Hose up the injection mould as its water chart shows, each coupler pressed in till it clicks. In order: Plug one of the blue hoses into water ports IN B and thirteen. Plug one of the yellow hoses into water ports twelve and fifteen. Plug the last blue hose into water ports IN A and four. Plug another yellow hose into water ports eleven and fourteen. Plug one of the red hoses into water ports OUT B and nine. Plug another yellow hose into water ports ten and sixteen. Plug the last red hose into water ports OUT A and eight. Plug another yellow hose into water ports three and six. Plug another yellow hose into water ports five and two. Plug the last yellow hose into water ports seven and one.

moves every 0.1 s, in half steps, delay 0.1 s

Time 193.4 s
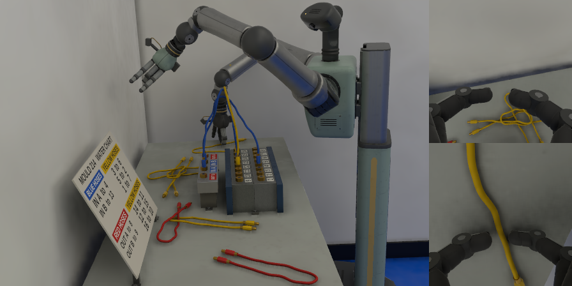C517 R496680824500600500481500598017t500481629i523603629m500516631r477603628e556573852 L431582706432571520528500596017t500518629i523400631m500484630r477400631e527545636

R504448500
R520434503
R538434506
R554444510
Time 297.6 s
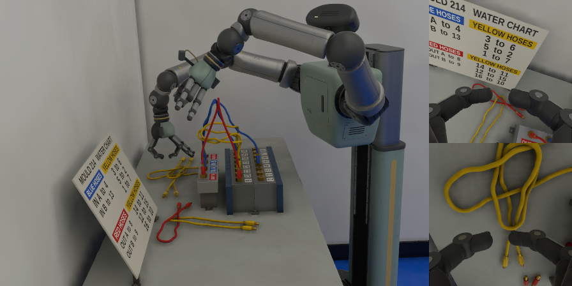C517 R441659720505599490600495498017t500482629i523602630m500516630r477601631e501571767 L463582612429570492479490597017t500518629i523398629m500484631r477399631e579547584

hold
hold
hold
R502528500500494500500
R502556498500488500500
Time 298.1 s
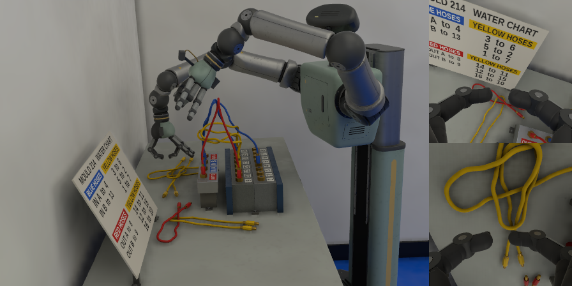C517 R441660719505599489600495499017t500482629i523602630m500516630r477601631e501571766 L464582612429570492479490597017t500518629i523398629m500484631r477399631e579547584

R504570498500488500500
R502564500500492500500
R502558502500496500500
R502546500
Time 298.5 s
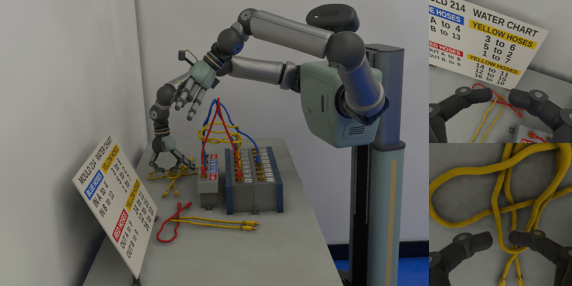C517 R441675719506599490600494506017t500482629i523602630m500516630r477601631e498578765 L463582612429570492479490597017t500518629i523398629m500484631r477399631e579547584

R504526502
hold
R504500502
hold
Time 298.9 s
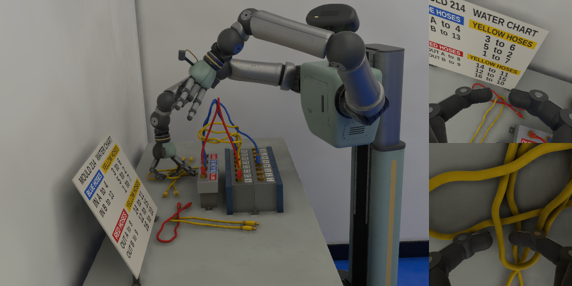C517 R441679719506599490600495507017t500482629i523602630m500516630r477601631e498582764 L464582612429570492479490597017t500518629i523398629m500484631r477399631e579547584

R502500500t500503500i500501499m500497500r500502498
Rt500505500m500496500
Rm500495500
R502498502t500504500m500495500r500502498
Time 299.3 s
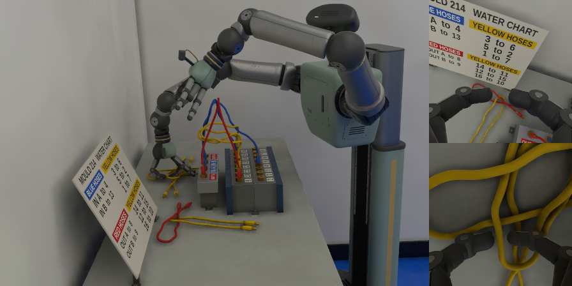C517 R441680719506599490600495507012t500485629i523601631m500514630r477601631e498582764 L464582612429570492479490597017t500518629i523398629m500484631r477399631e579547584

Rt500503500m500495500
Rt500503500m500495500
Rt500504500m500495500
Rt500504500m500495500
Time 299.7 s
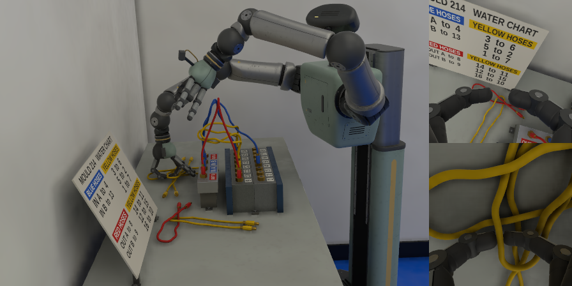C517 R441680719506599490600495507004t500488629i523601631m500509631r477600631e498582764 L463582612429570492479490597017t500518629i523398629m500484631r477399631e579547584

Rt500500499m500498499
Rt500503498i500501499m500494497r500502498
Rt500505496i500498502m500491494r500499501
Rt500507496i500494505m500490494r500495504
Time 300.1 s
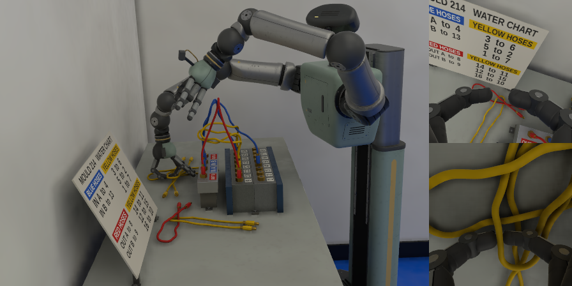C517 R441680719506599490600495507004t500488630i523601631m500509631r477600632e498582764 L464582612429570492479490597017t500518629i523398629m500484631r477399631e579547584

Ri500492506r500493505
Rt500506497i500492506r500493505
Ri500494504r500493505
Ri500493504r500493504
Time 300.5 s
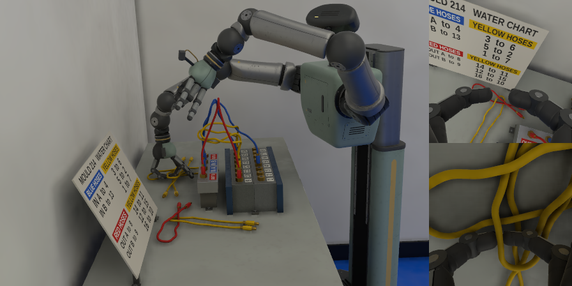C517 R441680719506599490600495507003t500488629i523592638m500509631r477592637e498582764 L464582612429570492479490597017t500518629i523398629m500484631r477399631e579547584

Ri500494504r500493504
R504486500502500502500t500510494m500484490r500497502
R504466498506504504500t500516489i500497502m500476482r500497502
R504448496508508506500t500518487i500499500m500472478r500497502
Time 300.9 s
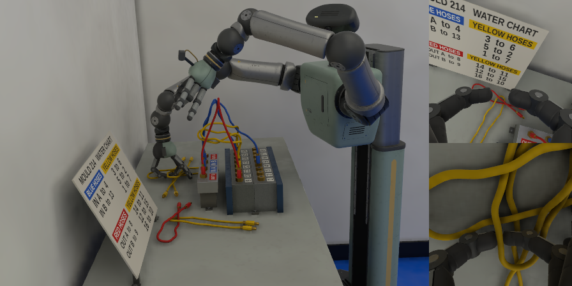C517 R441678719505599491600495506003t500489629i523586642m500509631r477586642e498581764 L463582612429570492479490597017t500518629i523398629m500484631r477399631e579547584

R504442494510510506500r500498501
R504442490508508508500i500498501
R504440488506506512500i500496502r500499500
R505436486503504514500i500495502r500498501
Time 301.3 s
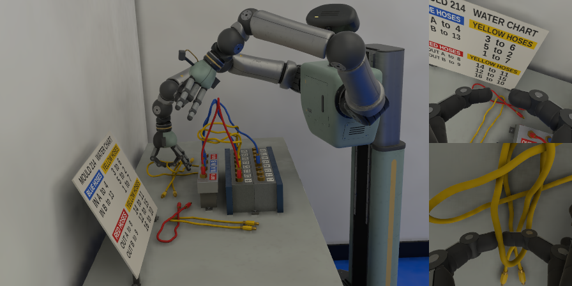C517 R441666717499600497600501500001t500489628i523584642m500508630r477583643e499574763 L464582612429570492479490597017t500518629i523398629m500484631r477399631e579547584

R507434482499502518500r500497501
R509434480497502520500i500497501r500497501
R507432480497500518500i500498501
R507430482497500516500i500498501m500473480r500498501
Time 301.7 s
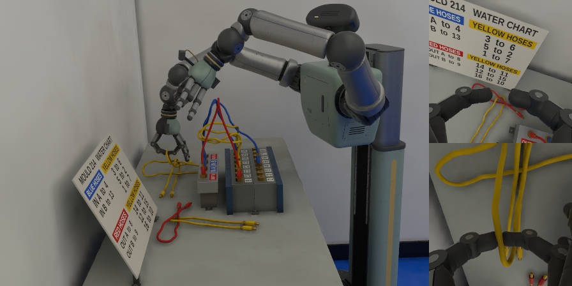C517 R443652713485599496599514498001t500489628i523579644m500508629r477580644e503566768 L464582612429570492479490597017t500518629i523398629m500484631r477399631e579547584

R505428484497500514500
R505426484496500512500
R505424486496500512500e520462499
R506424488498500512500
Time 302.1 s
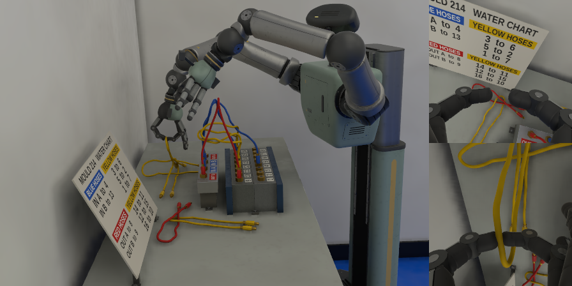C517 R443636709475597494597525497001t500489628i523578645m500508629r477578645e506558770 L463582612429570492479490597017t500518629i523398629m500484631r477399631e579547584

R506422490498500512500
R506422492498500512500
R504424494496500510500e522466499
R504424496496500510500e530456495
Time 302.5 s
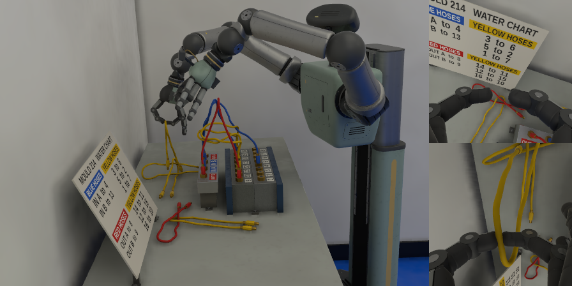C517 R444620706467594492594533496001t500489628i523578645m500508629r477578645e511550771 L464582612429570492479490597017t500518629i523398629m500484631r477399631e579547584

R504422498498500512500e532456495
R504422500498500512500e528466495
R502424502498500510500e524474497
R502430502498500510500e520478497
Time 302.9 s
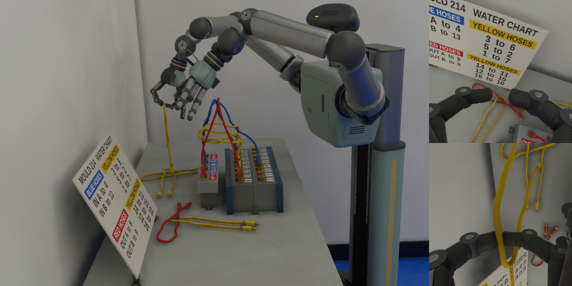C517 R444603706459591490591541496001t500489628i523578645m500508629r477578645e518541771 L464582612429570492479490597017t500518629i523398629m500484631r477399631e579547584

R502442502498500508500e518480495
R502462502498500506500
R502482502
hold
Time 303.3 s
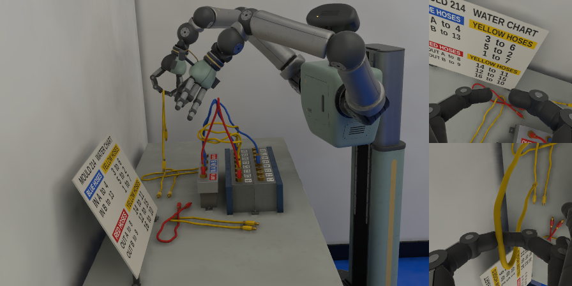C517 R444593706454588489589546495001t500489628i523578645m500508629r477578645e522537772 L464582612429570492479490597017t500518629i523398629m500484631r477399631e579547584

hold
R502498502
hold
hold
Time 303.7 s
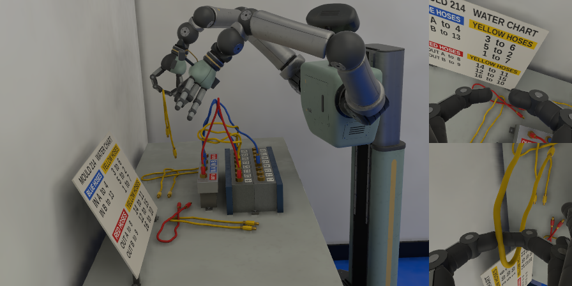C517 R444593706454588489589546495001t500489628i523578645m500508629r477578645e522537772 L463582612429570492479490597017t500518629i523398629m500484631r477399631e579547584

hold
hold
hold
hold
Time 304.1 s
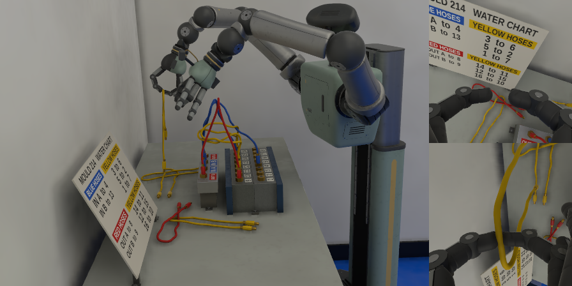C517 R444593706454588489589546495001t500489628i523578645m500508629r477578645e522537772 L464582612429570492479490597017t500518629i523398629m500484631r477399631e579547584

hold
hold
hold
hold
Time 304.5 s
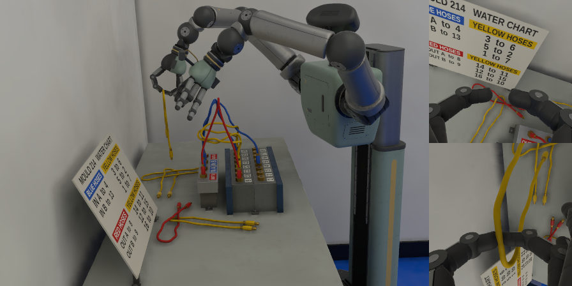C517 R444593706454588489589546495001t500489628i523578645m500508629r477578645e522537772 L464582612429570492479490597017t500518629i523398629m500484631r477399631e579547584

hold
hold
hold
hold
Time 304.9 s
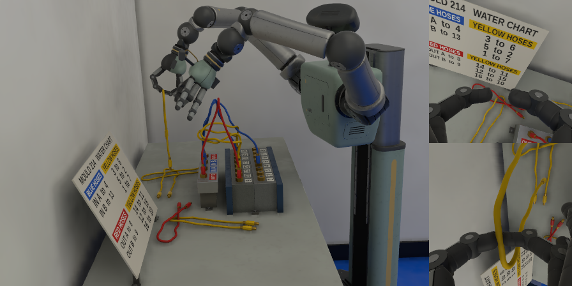C517 R444593706454588489589546495001t500489628i523578645m500508629r477578645e522537772 L464582612429570492479490597017t500518629i523398629m500484631r477399631e579547584

hold
hold
hold
hold
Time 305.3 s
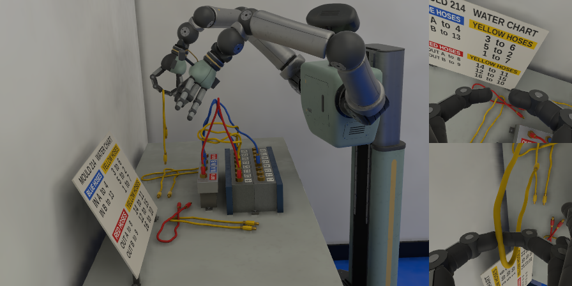C517 R444593706454588489589546495001t500489628i523578645m500508629r477578645e522537772 L464582612429570492479490597017t500518629i523398629m500484631r477399631e579547584

hold
hold
hold
hold
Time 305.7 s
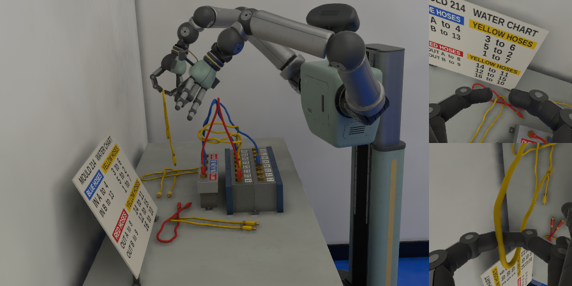C517 R444593706454588489589546495001t500489628i523578645m500508629r477578645e522537772 L464582612429570492479490597017t500518629i523398629m500484631r477399631e579547584

hold
hold
hold
hold
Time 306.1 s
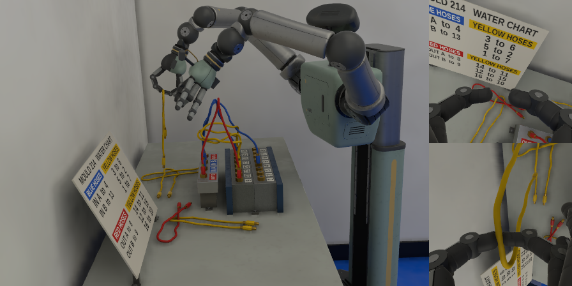C517 R444593706454588489589546495001t500489628i523578645m500508629r477578645e522537772 L464582612429570492479490597017t500518629i523398629m500484631r477399631e579547584

hold
hold
hold
hold
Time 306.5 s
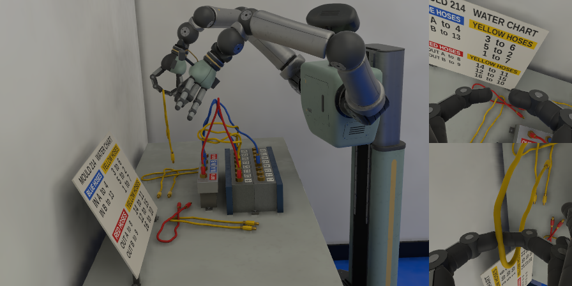C517 R444593706454588489589546495001t500489628i523578645m500508629r477578645e522537772 L464582612429570492479490597017t500518629i523398629m500484631r477399631e579547584

hold
hold
hold
hold
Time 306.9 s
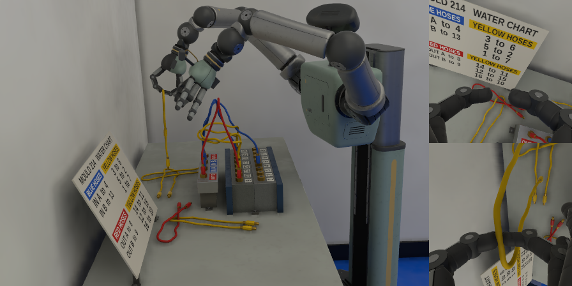C517 R444593706454588489589546495001t500489628i523578645m500508629r477578645e522537772 L464582612429570492479490597017t500518629i523398629m500484631r477399631e579547584

hold
hold
hold
hold
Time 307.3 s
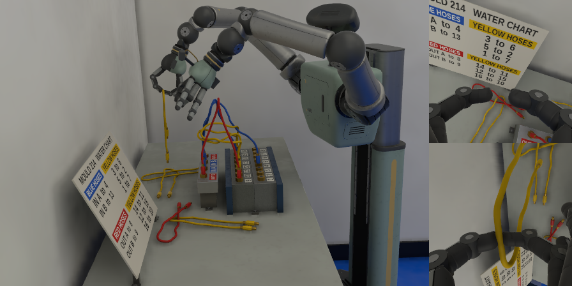C517 R444593706454588489589546495001t500489628i523578645m500508629r477578645e522537772 L464582612429570492479490597017t500518629i523398629m500484631r477399631e579547584

hold
hold
R503496524496510498500
R504496546490520496500e507500528
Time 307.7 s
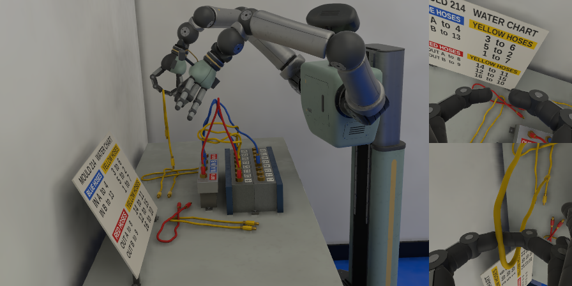C517 R444593706454588489589545494001t500489628i523578645m500508629r477578645e522537772 L464582612429570492479490597017t500518629i523398629m500484631r477399631e579547584

R506494560486526495500e515496537
R507494566486530493500e514500539
R507494566486530493500e508506540
R504496562486530495500
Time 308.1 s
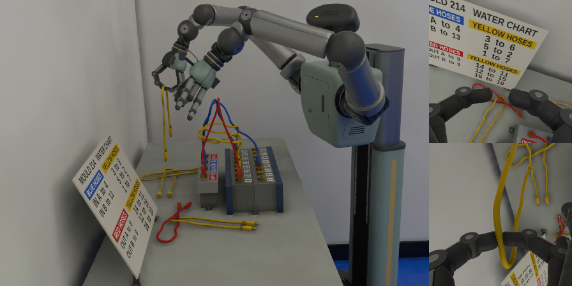C517 R444592719456589489587539472001t500489628i523578645m500508629r477578645e525536780 L464582612429570492480490597017t500518629i523398629m500484631r477399631e579547584

R504496552490524496500
R504496540492518496500
R505496522496510498500
hold
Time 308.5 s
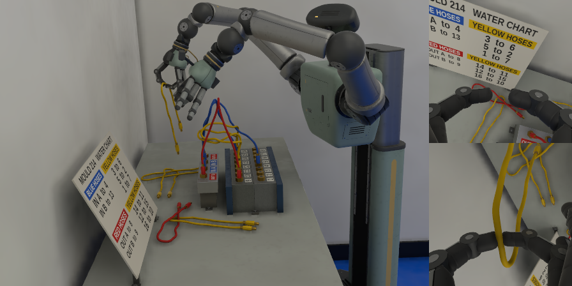C517 R445592729457590489583534455001t500489628i523578645m500508629r477578645e526538788 L463582613429570492479490597017t500518629i523398629m500484631r477399631e579547584

hold
hold
hold
hold
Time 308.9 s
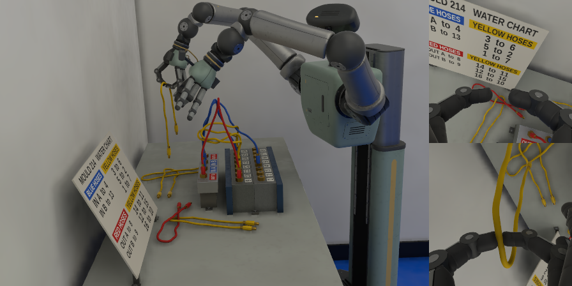C517 R445591729457590489582534455001t500489628i523578645m500508629r477578645e527538789 L463582612429570492479490597017t500518629i523398629m500484631r477399631e579547584

hold
B497497496
B488489488
B478479478
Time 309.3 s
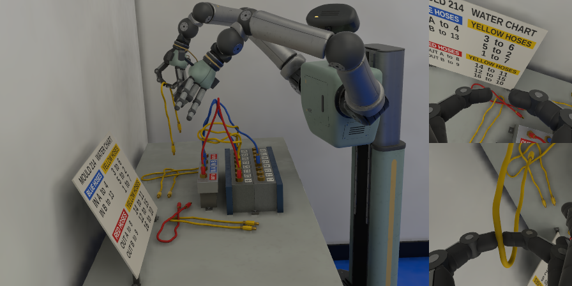C517 R445592731457590490582534454001t500489628i523578645m500508629r477578645e527538790 L463583614429570493480489597017t500518629i523398629m500484631r477399631e579547585

B469471469
B461464461
B456460457
B455460456
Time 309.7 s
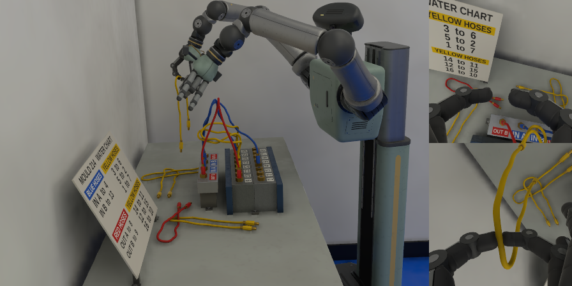C517 R460591765456590494577534446001t500489628i523578645m500508629r477578645e545538812 L466582647429570500490490599017t500518629i523398629m500484631r477399631e578547603

B457461457
B462465461
B468471468
B477480477
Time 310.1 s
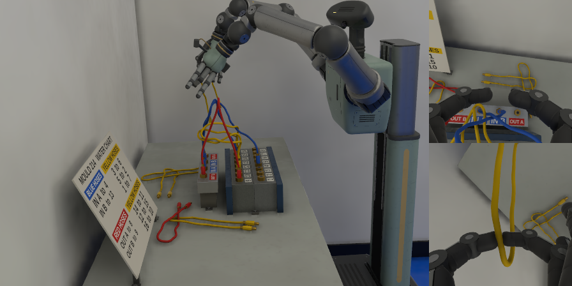C517 R482591804456590499570534437001t500489628i523578645m500508629r477578645e572538840 L474582686429570509502490599017t500518629i523398629m500484631r477399631e579547629

B488489487
hold
R496500490
hold
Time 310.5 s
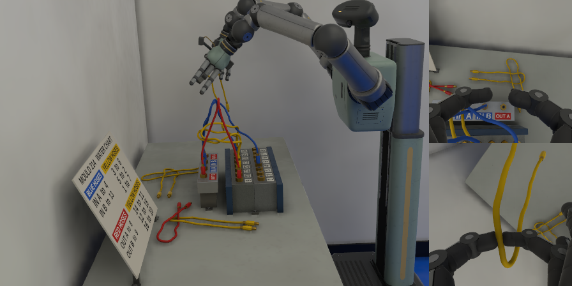C517 R489591813456590501568534435001t500489628i523578645m500508629r477578645e583538848 L476582695430570511506490599017t500518629i523398629m500484631r477399631e580547638

hold
hold
hold
hold
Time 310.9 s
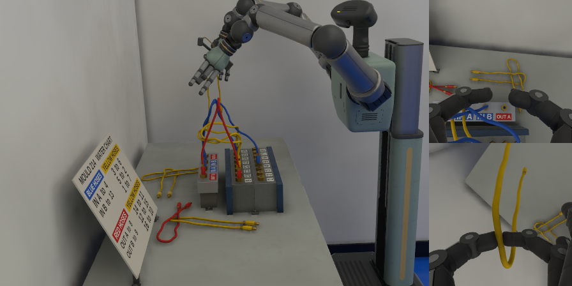C517 R489591812456590501568534435001t500489628i523578645m500508629r477578645e583538849 L476582695430570511506490599017t500518629i523398629m500484631r477399631e580547637

hold
hold
hold
L506496502
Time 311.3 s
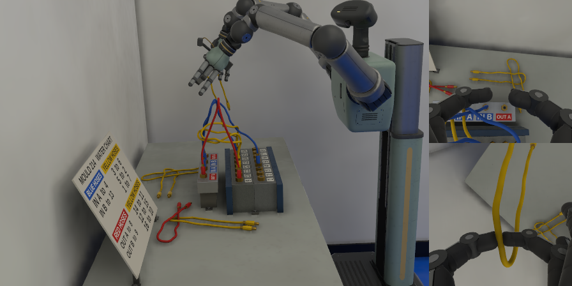C517 R488592812456590501568534435001t500489628i523578645m500508629r477578645e583538849 L476582695430570511506490599017t500518629i523398629m500484631r477399631e580547638

R514500495
R533508481e518488503
R555518468e526486509
R570524457e523496515
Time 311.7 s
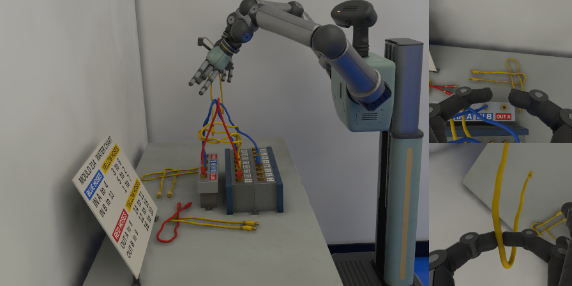C517 R493593810456590501568534435001t500489628i523578645m500508629r477578645e585537849 L476582695430570511506490599017t500518629i523398629m500484631r477399631e580547637

R576528451e517502515
R576530451e512500512
R576530453e510498508
R576530451e508498504
